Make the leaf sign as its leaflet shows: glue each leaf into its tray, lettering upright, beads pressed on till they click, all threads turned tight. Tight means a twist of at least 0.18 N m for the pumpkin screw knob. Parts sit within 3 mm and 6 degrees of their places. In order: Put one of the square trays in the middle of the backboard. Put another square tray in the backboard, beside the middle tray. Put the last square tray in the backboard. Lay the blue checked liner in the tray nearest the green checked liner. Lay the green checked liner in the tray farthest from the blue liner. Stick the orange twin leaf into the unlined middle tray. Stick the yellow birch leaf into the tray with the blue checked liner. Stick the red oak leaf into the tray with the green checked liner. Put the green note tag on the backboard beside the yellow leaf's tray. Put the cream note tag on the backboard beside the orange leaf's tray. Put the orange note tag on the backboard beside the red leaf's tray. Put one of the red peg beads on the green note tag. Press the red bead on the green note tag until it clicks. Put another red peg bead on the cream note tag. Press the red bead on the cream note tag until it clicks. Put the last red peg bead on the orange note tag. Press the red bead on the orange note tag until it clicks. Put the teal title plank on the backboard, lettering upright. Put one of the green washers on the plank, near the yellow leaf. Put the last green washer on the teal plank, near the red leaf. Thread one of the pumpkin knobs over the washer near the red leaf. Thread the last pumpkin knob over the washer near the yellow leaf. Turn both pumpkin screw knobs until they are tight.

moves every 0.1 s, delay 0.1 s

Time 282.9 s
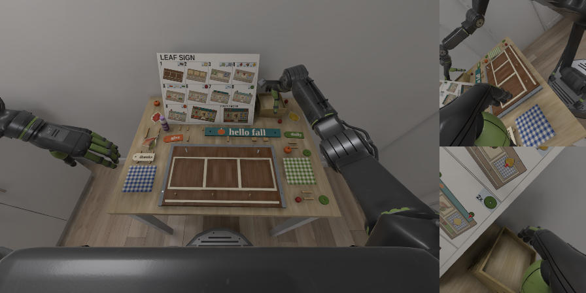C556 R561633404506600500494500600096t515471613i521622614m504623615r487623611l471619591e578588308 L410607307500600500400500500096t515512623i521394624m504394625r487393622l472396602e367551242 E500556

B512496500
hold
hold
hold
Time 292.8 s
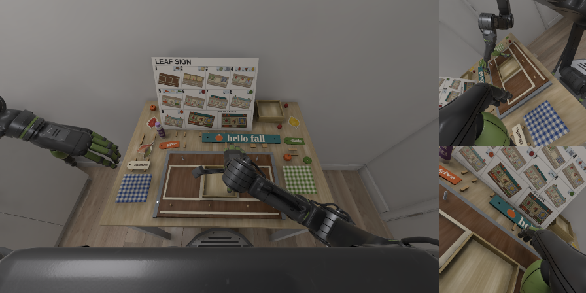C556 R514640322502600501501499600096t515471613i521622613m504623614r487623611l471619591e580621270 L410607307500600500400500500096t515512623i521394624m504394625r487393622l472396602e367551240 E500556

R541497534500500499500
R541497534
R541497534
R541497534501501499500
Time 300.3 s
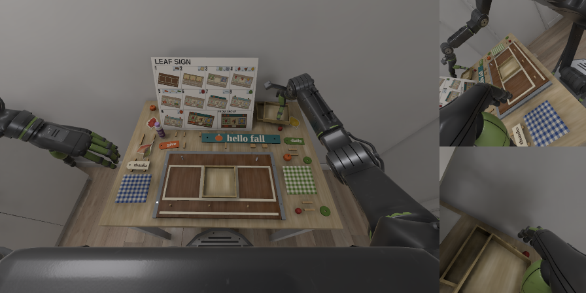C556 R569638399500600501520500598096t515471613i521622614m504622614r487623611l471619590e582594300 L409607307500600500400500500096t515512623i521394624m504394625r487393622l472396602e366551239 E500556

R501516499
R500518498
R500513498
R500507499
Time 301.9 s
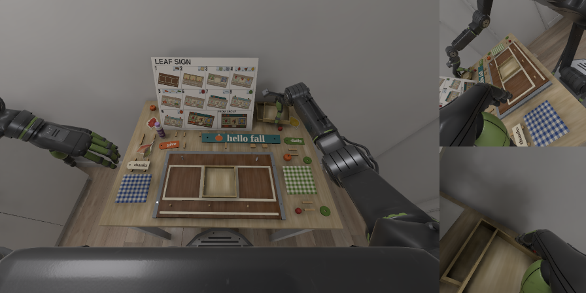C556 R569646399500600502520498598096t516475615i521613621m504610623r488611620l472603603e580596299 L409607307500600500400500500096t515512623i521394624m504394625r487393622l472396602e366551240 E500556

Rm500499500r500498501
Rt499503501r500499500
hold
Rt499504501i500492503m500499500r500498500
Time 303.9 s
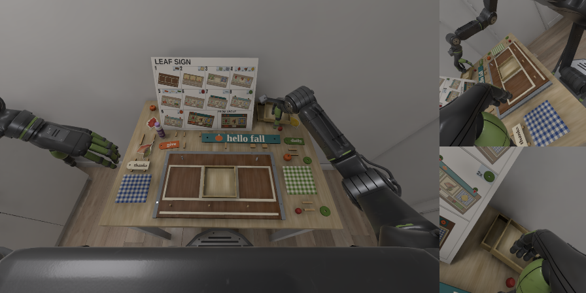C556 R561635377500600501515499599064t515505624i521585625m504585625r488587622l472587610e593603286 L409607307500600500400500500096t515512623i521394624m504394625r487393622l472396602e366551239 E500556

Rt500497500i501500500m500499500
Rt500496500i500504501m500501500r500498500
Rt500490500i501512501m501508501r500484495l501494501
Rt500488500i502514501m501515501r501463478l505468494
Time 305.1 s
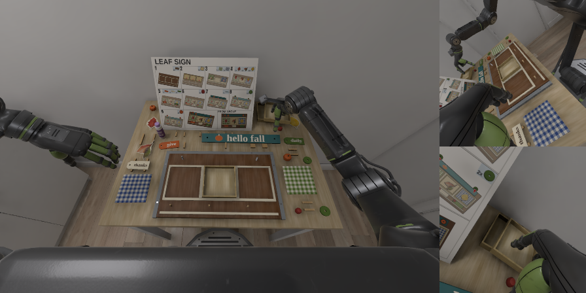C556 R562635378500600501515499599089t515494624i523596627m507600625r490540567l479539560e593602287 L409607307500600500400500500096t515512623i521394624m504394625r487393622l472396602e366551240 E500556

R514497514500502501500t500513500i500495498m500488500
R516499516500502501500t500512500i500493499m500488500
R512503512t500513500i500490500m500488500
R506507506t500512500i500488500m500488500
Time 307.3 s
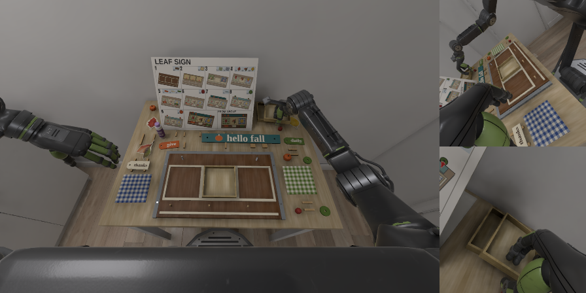C556 R567644385500600501519499598025t515527624i523567625m506567625r490540566l479539559e590602289 L409607307500600500400500500096t515512623i521394624m504394625r487393622l472396602e366551239 E500556

Rt500503500i500496500m500496500
Rt500503500i500496500m500496500
Rt500503500i500496500m500496500
Rt500503500i500496500m500495500
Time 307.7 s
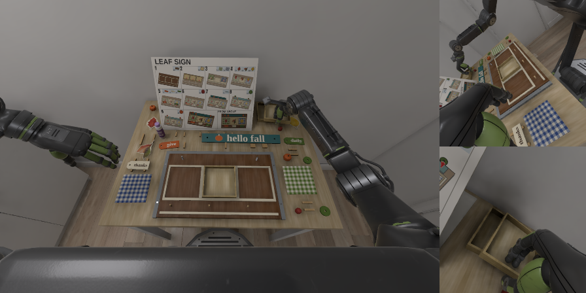C556 R567644385500600501519499598017t515530624i523562625m506562625r490540566l479539559e590602289 L409607307500600500400500500096t515512623i521394624m504394625r487393622l472396602e366551239 E500556

Rt500498500i500496500m500495500
Ri500496500m500495500
Ri500495500m500495500
Ri500495500m500495500
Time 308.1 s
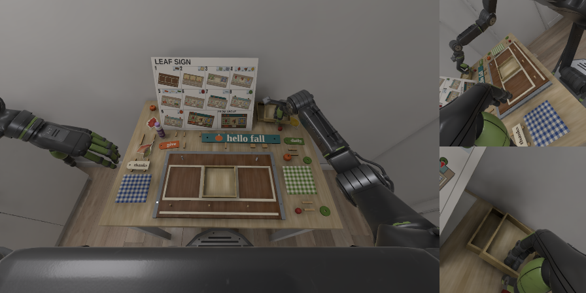C556 R567644385500600501519499598012t515529624i523557625m506556625r490540566l479539559e590602289 L409607307500600500400500500096t515512623i521394624m504394625r487393622l472396602e366551239 E500556

Ri500495500m500495500
Rt500504500i500499500m500499500
Rt501513497i499495498m499496497r500500498l500500499
Rt502523493i498491496m499491495r500500497l500500497
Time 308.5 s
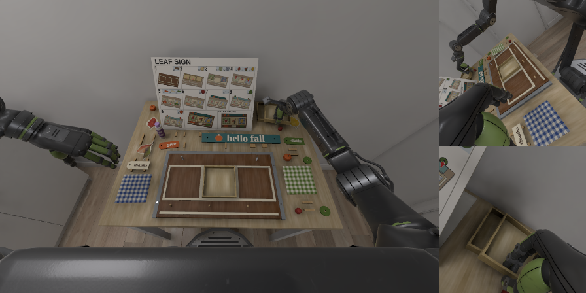C556 R567644385500600501519499598006t515531624i523552625m506551625r490540566l479539559e590602289 L409607307500600500400500500096t515512623i521394624m504394625r487393622l472396602e366551239 E500556

Rt499498501i500499501m500501501r500500501l500500501
Rt500506499i499497499m500497499r500501500l500500501
Rt501517494i498492496m499492495r500501498l500501499
Rt503526489i497488494m499488493r500500497l501500497
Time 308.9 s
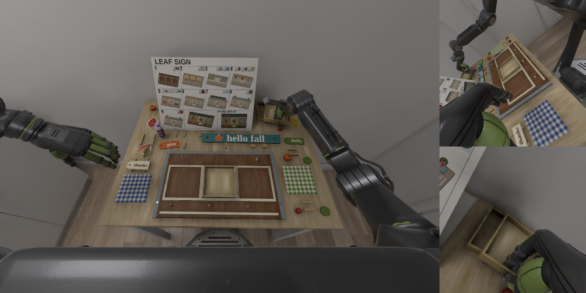C556 R567644385500600501519499598000t515535624i523550625m506550625r490540565l479539559e590602289 L409607307500600500400500500096t515512623i521394624m504394625r487393622l472396602e366551239 E500556

Rt503524489r500500497l501501497
R501498499t503525489i497487494m500487493r500500497l501501498
R501494499t503524490l500500498
R501490500r500500497l500500498
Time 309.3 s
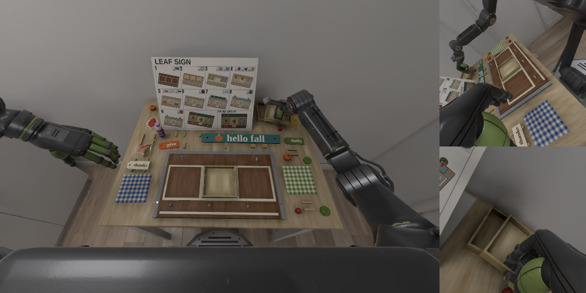C556 R567644385500600500519500598000t516536623i526550625m505549624r490541561l479540555e590602289 L409607307500600500400500500096t515512623i521394624m504394625r487393622l472396602e366551239 E500556

R501486500t501525489m499488493l500500498
R501484499
R501489499i493489495r500501498l500501498
hold
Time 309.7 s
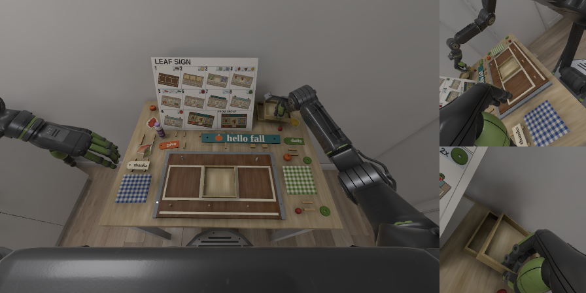C556 R568638385500600501519499598000t516536624i527548624m506550625r490540559l479540553e591601290 L409607307500600500400500500096t515512623i521394624m504394625r487393622l472396602e366551239 E500556

R500499499
Rt502524490i496486493r500501499l500501499
hold
hold
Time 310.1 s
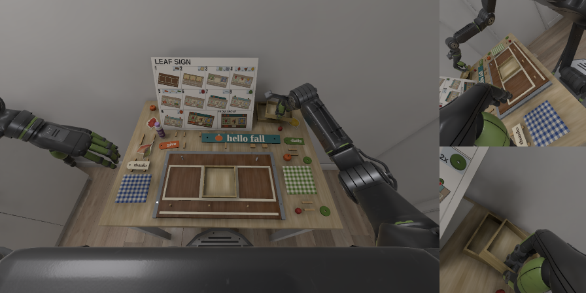C556 R567638385500600501519500598000t516537623i526549625m506550625r490542557l478542551e590601290 L409607307500600500400500500096t515512623i521394624m504394625r487393622l472396602e366551239 E500556

R501492495506500498500r499501499
R501486492512500497500
R501485491513500497500
R500487492511500497500
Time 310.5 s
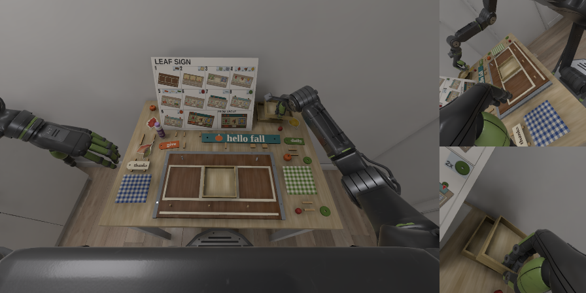C556 R568634384503599512518488598000t516536623i527548624m506550625r490543556l478542551e594603284 L409607307500600500400500500096t515512623i521394624m504394625r487393622l472396602e366551239 E500556

R500492495506500498500
R500497498
hold
hold
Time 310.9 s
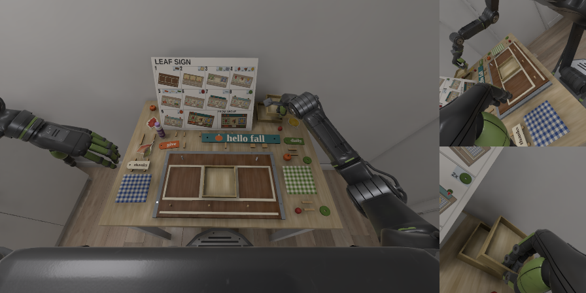C556 R567632383505598519518480596000t516536623i527548624m506550625r490543556l478542551e595604283 L409607307500600500400500500096t515512623i521394624m504394625r487393622l472396602e366551240 E500556

Re503496501
Re510489503
Rt503525489i493487493m498487492e515482506
Re516479506
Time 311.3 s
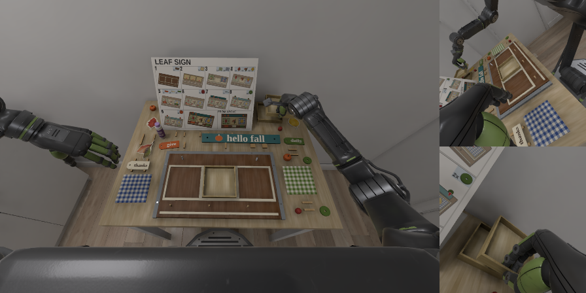C556 R567632383505598519518480596000t516536623i526548624m506550625r490543556l478542551e599600284 L409607307500600500400500500096t515512623i521394624m504394625r487393622l472396602e366551239 E500556

Re515478507
Ri498487494m497489494e514478507
Re512478507
Re510477507
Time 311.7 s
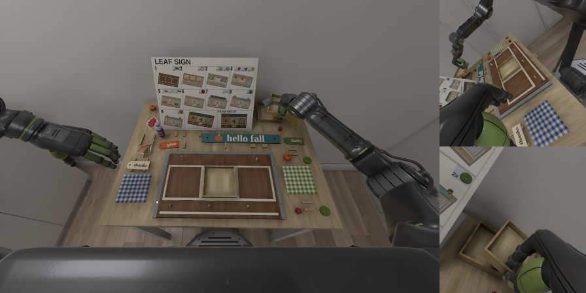C556 R567632383505598519518480596000t517536623i521550625m508549624r490543556l478542551e605590287 L409607307500600500400500500096t515512623i521394624m504394625r487393622l472396602e366551239 E500556

Re508478507
Re507478507
Re505478508
R501499497t501524490e505480506
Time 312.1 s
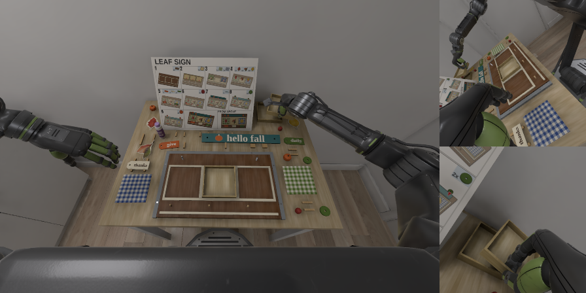C556 R567632383505598519518480596000t517537623i521550625m508549625r490543556l478542551e608580290 L409607307500600500400500500096t515512623i521394624m504394625r487393622l472396602e366551239 E500556

R500500488e507488499
R500500477e511496490
R500501465500499500500e516499482
R500502455e519499477
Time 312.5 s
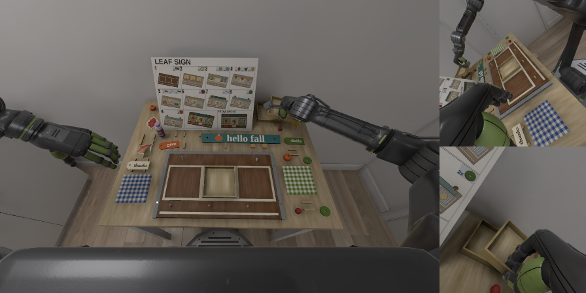C556 R567632376505598519518480596000t517537623i521550625m508549625r490543556l478542551e614577285 L409607307500600500400500500096t515512623i521394624m504394625r487393622l472396602e366551239 E500556

R498503450499499499500
R494503449
R485503452499499500500
R475503455499499500500t500524490m497489493
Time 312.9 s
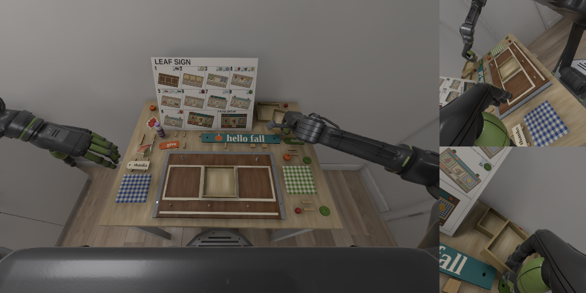C556 R565634355506598519517480597000t517537623i521550625m508549625r490543556l478542551e620578276 L409607307500600500400500500096t515512623i521394624m504394625r487393622l472396602e366551240 E500556

R466502462499499499500e492511506
R459501469499498499500e483515516
R455500473e476521520
R454501475e470524522
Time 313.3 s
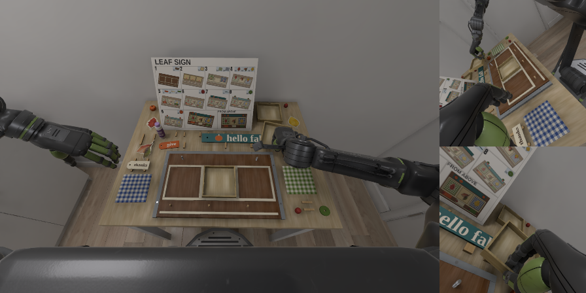C556 R549635339506598518514481597000t516537623i521551625m506549624r490543556l478542551e613585281 L409607307500600500400500500096t515512623i521394624m504394625r487393622l472396602e366551240 E500556

R453501476500499500500e464524523
R454500477
R454500476499499499500t500524490m499488493
R454500476
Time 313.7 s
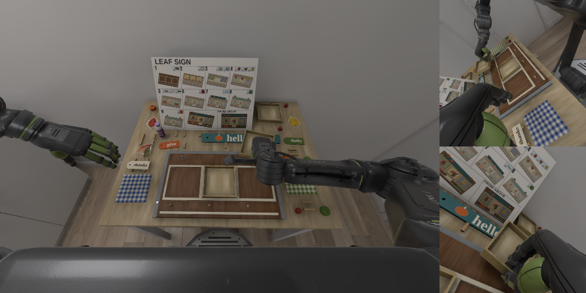C556 R528635329506598518513481597000t516537623i521551625m506549624r490543556l478542551e596596290 L409607307500600500400500500096t515512623i521394624m504394625r487393622l472396602e366551240 E500556

R455501476500499500500e452519515
R456501476500499500500
R463499481500499500500
R469500484499499500500e464495517
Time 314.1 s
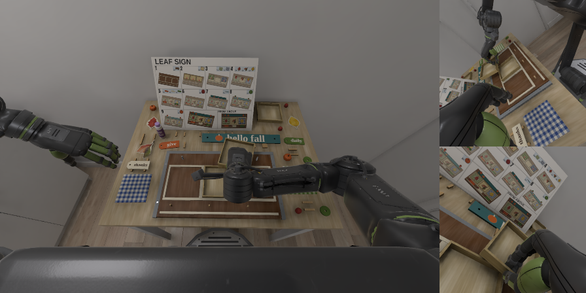C556 R509636319507598518512482598000t516537623i521550625m507549624r490543556l478542551e576603295 L410607307500600500400500500096t515512623i521394624m504394625r487393622l472396602e367551240 E500556

R474500486499499500500t499524490i499487494e464464537
R472500485e454449542
R465500481500499499500e441454531
R457500477i498488495e434468515
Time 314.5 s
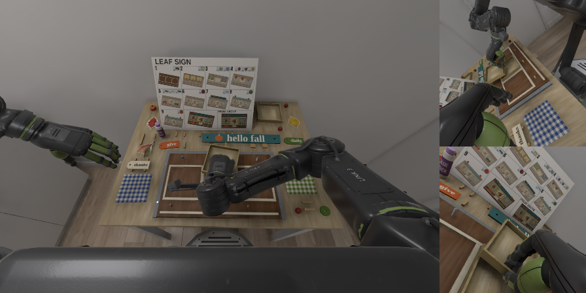C556 R495637312507598518510482598000t516536624i523550625m507549625r490543556l478542551e555586310 L410607307500600500400500500096t515512623i521394624m504394625r487393622l472396602e366551240 E500556

R455499476499499500500e437480502
R456500476499499500500i497490495e445489494
R459501478499499500500i496492496m497487492e452496488
R467504482499499500500
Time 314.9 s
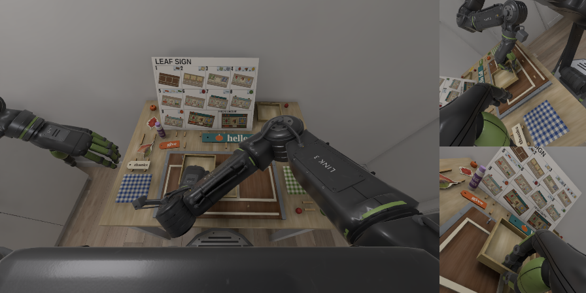C556 R476637302507598517509482598000t515536624i525549625m507549625r490543556l478542551e531581308 L410607307500600500400500500096t515512623i521394624m504394625r487393622l472396602e367551240 E500556

R481509489e483513487
R493510495i496490496e496515491
R500505499e500508496
hold
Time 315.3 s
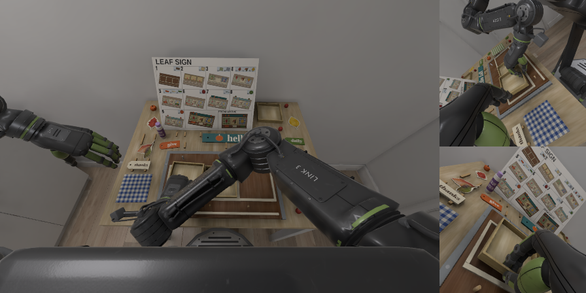C556 R468641299508598517508483598000t515537624i523550625m507549625r490543556l478542551e527585304 L410607307500600500400500500096t515512623i521394624m504394625r487393622l472396602e367551240 E500556

R501499499i497488495
hold
hold
R500499498501496502500
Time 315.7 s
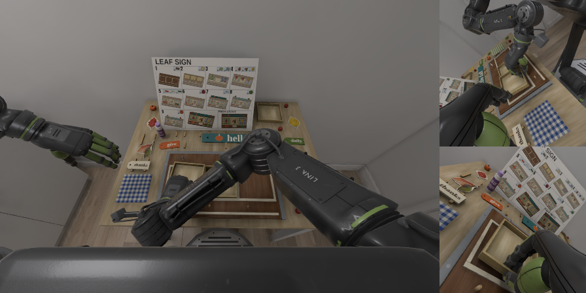C556 R468641298507598517508483598000t515536624i523550625m507549625r490543556l478542551e527586304 L410607307500600500400500500096t515512623i521394624m504394625r487393622l472396602e367551240 E500556

R500498498501493504500e508503502
R501498498500493505500
R501499498500493504500e510505502
R500502499501495503500
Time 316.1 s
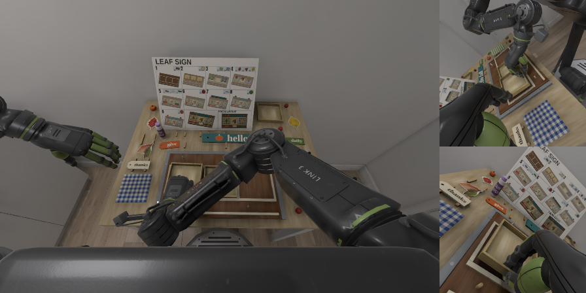C556 R467641298500598517500483598000t515536624i523550625m507549625r490543556l478542551e531587305 L410607307500600500400500500096t515512623i521394624m504394625r487393622l472396602e367551240 E500556

R500507498e505510496
R501505498500499500500e502508496
hold
R501499500
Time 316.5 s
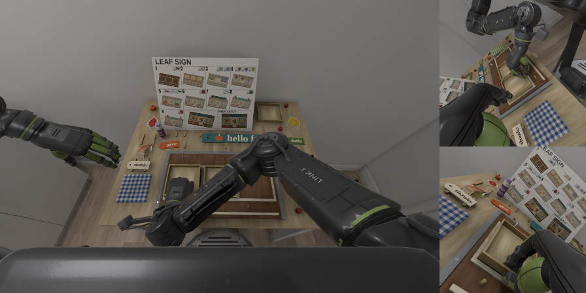C556 R467643298498598518497482598000t515536624i523550625m507549625r490543556l478542551e533589304 L410607307500600500400500500096t515512623i521394624m504394625r487393622l472396602e367551240 E500556

hold
R501499500501500501500
R501499500504501503500e502508496
R501499500506501505500e504514493
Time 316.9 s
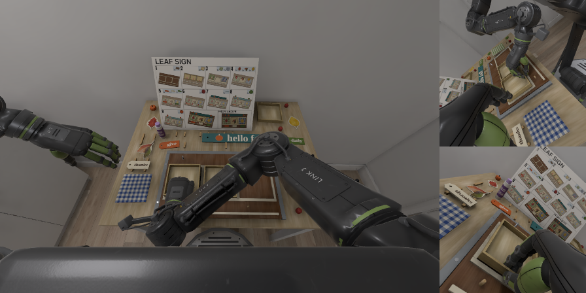C556 R467643298496598520497480598000t515536624i523550625m507549625r490543556l478542551e533590304 L410607307500600500400500500096t515512623i521394624m504394625r487393622l472396602e367551240 E500556

R502501499505501504500e504514493
R502502499
R502501498t501524489m498486491e503509495
R503500497e504510494
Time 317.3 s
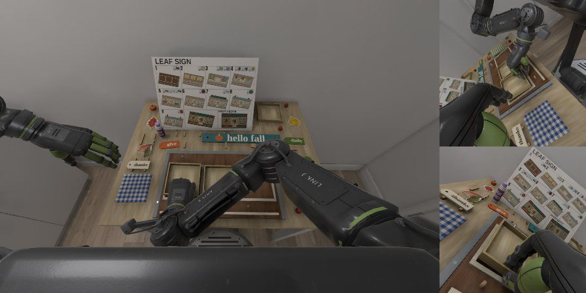C556 R467644298493597524499476597000t515536624i523550625m506549625r490543556l478542551e535595302 L410607307500600500400500500096t515512623i521394624m504394625r487393622l472396602e367551240 E500556

R503500497499500499500e503508495
R501500499e501507495
R501501500498500498500e501507495
R501501500498500498500e500506495
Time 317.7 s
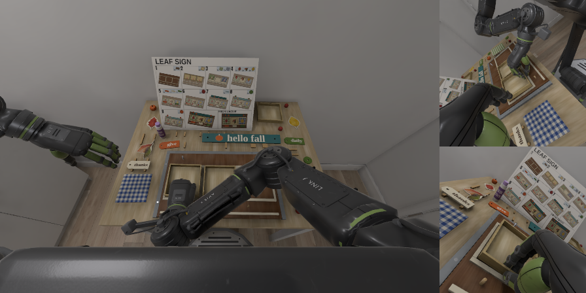C556 R468645298496598522498478598000t515537623i523550625m505549625r490543556l478542551e537599300 L410607307500600500400500500096t515512623i521394624m504394625r487393622l472396602e367551240 E500556

R501501499498500498500e500506495
R501500499498500498500e500506495
R501500499
hold
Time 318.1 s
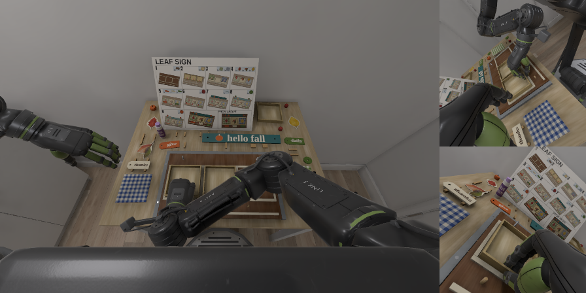C556 R468645298498598519498481598000t515537623i523550625m505549625r490543556l478542551e538601298 L410607307500600500400500500096t515512623i521394624m504394625r487393622l472396602e367551240 E500556

hold
Rt500512496i499494497m500493496
Rt500499500i500499500m500499500
Rt500498500i500502500m500502500
Rt500496500i500505501m500504500
Rt500489500i500512499m499514499r500499502l500499501
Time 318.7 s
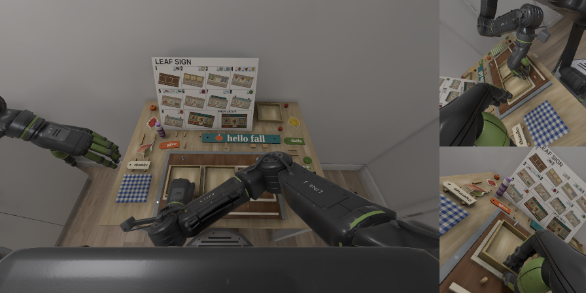C556 R468645298498598519498480598002t515535623i523552626m506552625r490543556l478542551e537601298 L410607307500600500400500500096t515512623i521394624m504394625r487393622l472396602e367551240 E500556

Rt499484501i500520499m500517500r501497503l501498505
Rt499482501i500516498m500512500r500498506l500499503
R501499500500500500500t500495501i500507499m501505500r500499504l501499505
Rt500504500m501501500l501499504
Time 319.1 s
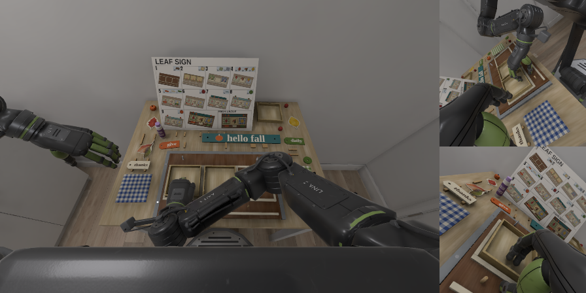C556 R468645298498598519498481598035t515519624i523570625m506568625r490540561l478540555e537601298 L410607307500600500400500500096t515512623i521394624m504394625r487393622l472396602e367551240 E500556

Rt500507500r500500502
Rt500504500r500500502l500500502
Rr500500502
Rr500500502l500500501
Rr500500502
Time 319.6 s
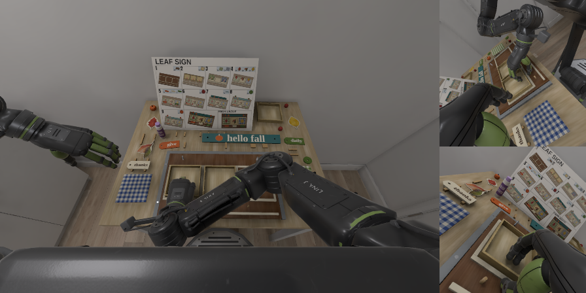C556 R468645298498598519498481598028t515525624i523569625m506568625r490540565l478539559e538601298 L410607307500600500400500500096t515512623i521394624m504394625r487393622l472396602e367551240 E500556

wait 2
R501495499
R501487499e499505496
R509481499500497500500e511508496
R525480501499492500500e531508500
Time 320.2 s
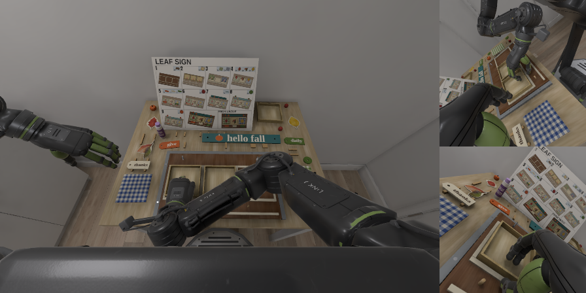C556 R468642298498598519497481598028t515525624i523569625m506568625r490540566l478539559e540602297 L410607307500600500400500500096t515512623i521394624m504394625r487393622l472396602e367551240 E500556

R538481504498488500500e549506503
R546484507498485500500e561495508
R548485512498484499500
R546486518498484499500
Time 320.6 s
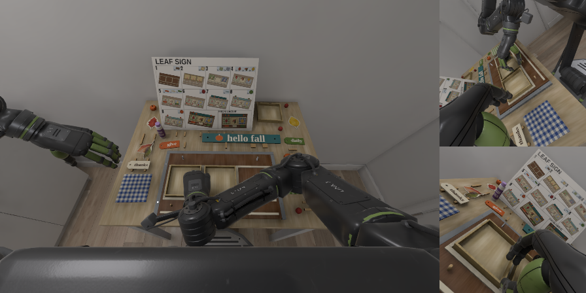C556 R485634300495599516478484596028t515525624i523569625m506568625r490540566l478539559e566600301 L410607307500600500400500500096t515512623i521394624m504394625r487393622l472396602e367551240 E500556

R544487522498484499500e572464503
R544486524499485499500e572458496
R545486523499485499500e571455486
R546486521498484499500
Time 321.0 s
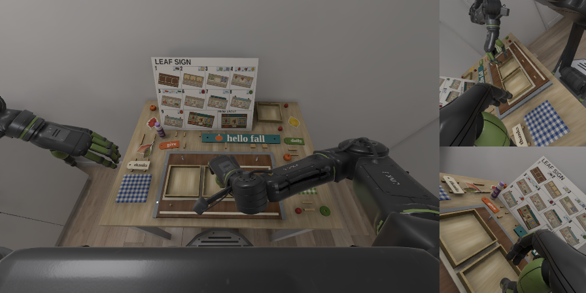C556 R504628310494599512455486588028t515525624i523569625m506568625r490540566l478539559e597582298 L410607307500600500400500500096t515512623i521394624m504394625r487393622l472396602e367551240 E500556

R547485516498484499500
R549485511498483499500
R544486504498485499500
R536488498499488500500
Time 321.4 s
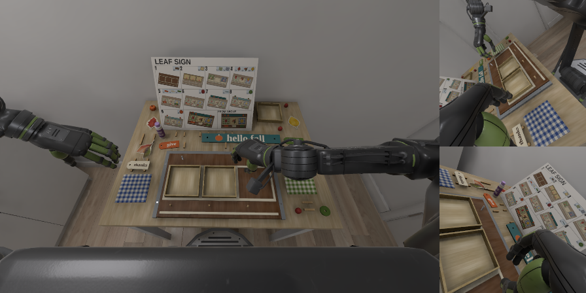C556 R524622316494600507435490575028t515525624i523569625m506568625r490540566l478539559e621565281 L409607307500600500400500500096t515512623i521394624m504394625r487393622l472396602e366551240 E500556

R530490494499489499500
R526492492499491499500
R529491489499490499500
R537489485498487498500
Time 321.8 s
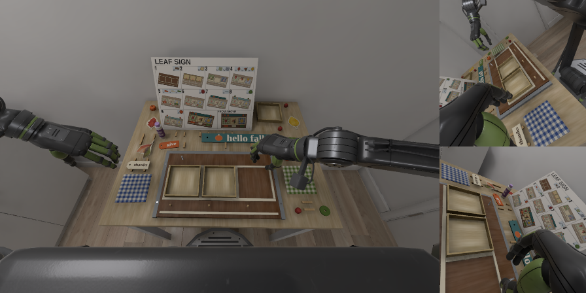C556 R537618314494600505423492564028t515525624i523569625m506568625r490540566l478539559e630557266 L409607307500600500400500500096t515512623i521394624m504394625r487393622l472396602e366551240 E500556

R543487482499485498500
R546486480499484498500
R546486482498483498500
R548486488498482498500
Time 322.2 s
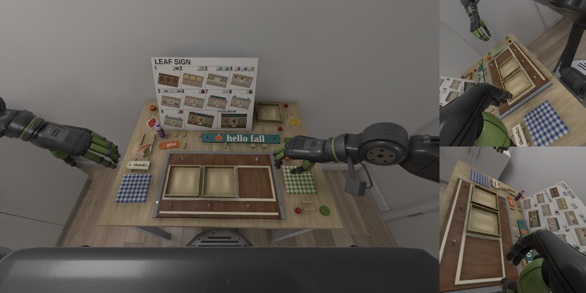C556 R556612306495600503411495546028t515525624i523569625m506568625r490540566l478539559e634553243 L409607307500600500400500500096t515512623i521394624m504394625r487393622l472396602e366551240 E500556

R549485495499481497500
R549485500499481497500
R549485502498482497500
R547485502498483497500
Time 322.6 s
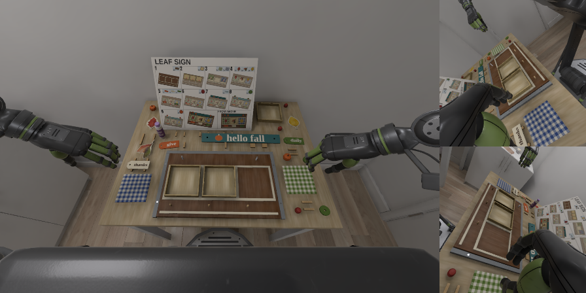C556 R577606305498600501402498520028t515525624i523569625m506568625r490540566l478539559e634552236 L409607307500600500400500500096t515512623i521394624m504394625r487393622l472396602e366551240 E500556

R538491502499486498500
R525502501499491498500
R513506500499495498500
R505503500
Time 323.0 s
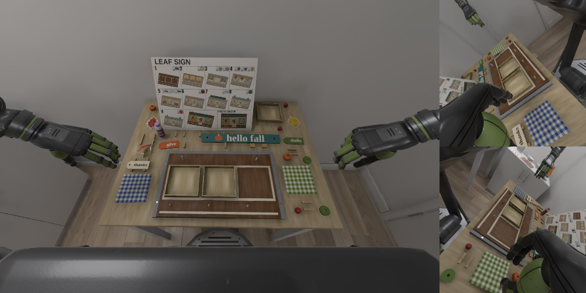C556 R591604305499600501400499503028t515525624i523569625m506568625r490540566l478539559e634552237 L409607307500600500400500500096t515512623i521394624m504394625r487393622l472396602e366551240 E500556

R501501499
R500500499
hold
hold
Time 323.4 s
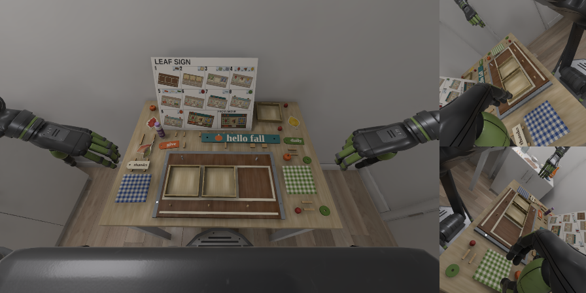C556 R592604305500600500400500502028t515525624i523569625m506568625r490540566l478539559e634552237 L409607307500600500400500500096t515512623i521394624m504394625r487393622l472396602e366551240 E500556

hold
R499500500
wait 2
R500499499
hold
B499499500
B494492500
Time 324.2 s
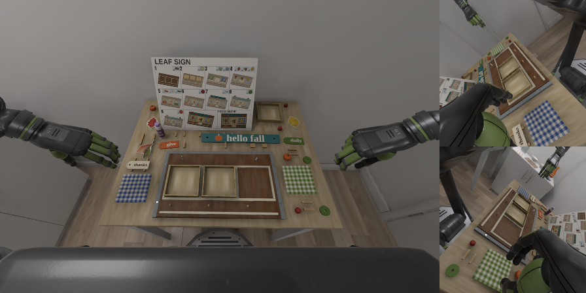C556 R592605305500600500400500502028t515525624i523569625m506568625r490540566l478539559e635552237 L409607307500600500400500500096t515512623i521394624m504394625r487393622l472396602e366551240 E500556

B485481500
B476471500
B472467500
B475469500
